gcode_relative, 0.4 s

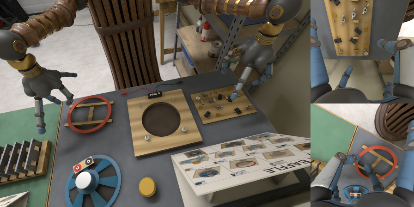R 350 -424 94, 0 0 -100, 50 86 0, 24, tips 0 -22 179, 146 0 158, 0 22 178, -146 0 158. L 564 343 114, 0 -1 -100, -81 -59 1, 114, tips 0 73 179, 146 0 157, 0 -61 179, -146 0 158. Base. Camera 860 -173 621, -53 18 -83, 39 92 -4

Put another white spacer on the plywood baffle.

T1 G91 G1 X0.1 Y0.3 Z0.1 A0.0 B0.0 C0.0 S24.0
T2 G91 G1 X-6.8 Y23.8 Z-9.4 A0.2 B-0.1 C-0.8 S78.6
T2 M100 (thumb) 0.0 -15.4 0.0
T2 M100 (middle) 0.0 15.3 0.1
